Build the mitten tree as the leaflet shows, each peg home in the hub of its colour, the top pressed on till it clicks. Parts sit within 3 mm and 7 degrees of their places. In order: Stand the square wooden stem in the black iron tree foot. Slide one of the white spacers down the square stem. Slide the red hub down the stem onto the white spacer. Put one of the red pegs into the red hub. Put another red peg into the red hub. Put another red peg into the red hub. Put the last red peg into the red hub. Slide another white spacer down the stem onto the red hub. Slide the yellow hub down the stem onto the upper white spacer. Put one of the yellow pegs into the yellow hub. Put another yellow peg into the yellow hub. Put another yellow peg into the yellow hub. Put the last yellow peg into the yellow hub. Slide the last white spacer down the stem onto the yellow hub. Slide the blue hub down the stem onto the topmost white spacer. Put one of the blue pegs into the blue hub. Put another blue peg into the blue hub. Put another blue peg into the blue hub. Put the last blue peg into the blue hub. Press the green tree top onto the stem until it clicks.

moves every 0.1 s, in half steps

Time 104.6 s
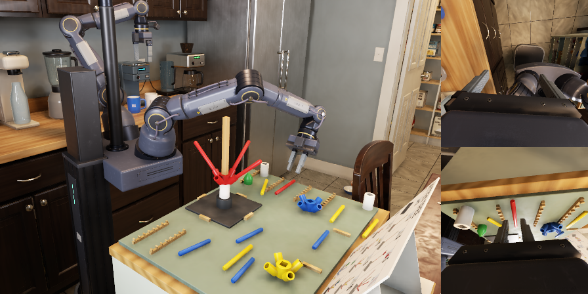C520 R569635544464582456578500438026e523556541 L408551675500600500566500425110e337516651

hold
hold
hold
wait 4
R496496498
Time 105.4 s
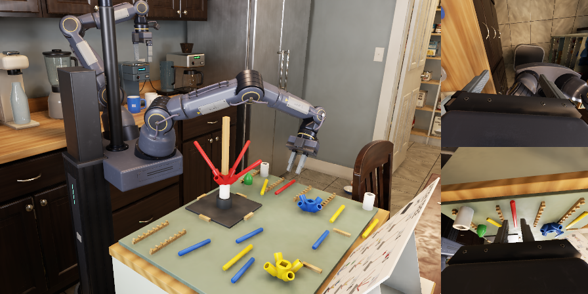C520 R568635544464582455578500438026e524556541 L408551675500600500566500425110e337516651

hold
hold
hold
R497502501
R497508501
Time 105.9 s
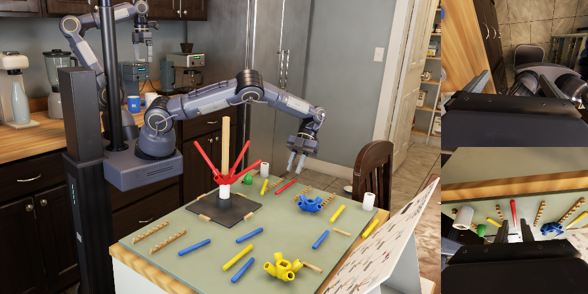C520 R568635544464582455578500438026e524556541 L408551675500600500566500425110e337516651

R496516500
R496522498
R496528498
R498530499501502498500
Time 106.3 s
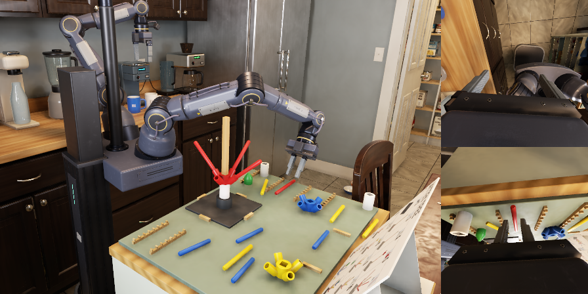C520 R568640544464582455578500438026e525559541 L408551675500600500566500425110e337516651

R496528498
R498520499
R497512501
R497508501
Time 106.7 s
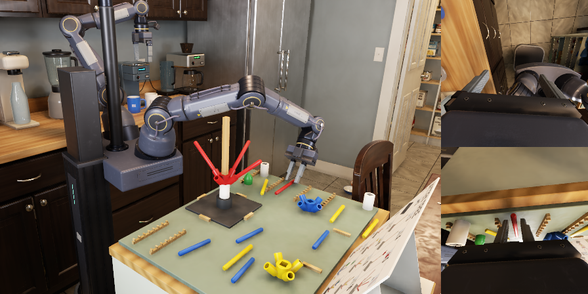C520 R568645544464582455578500437026e526561541 L408551675500600500566500425110e337516651

hold
hold
R498498499500500500475
hold
hold
